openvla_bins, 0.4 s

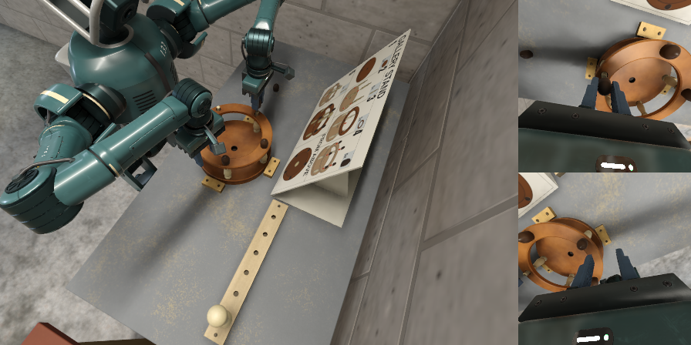R -137 -44 736, -3 49 87, -65 65 -39, 40. L -5 -216 873, -3 49 87, -44 78 -45, 23. Base. Camera 820, 2 -49 -87

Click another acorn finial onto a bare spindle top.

128 128 128 128 128 128 94 127 138 148 128 128 128 1 128 128 128
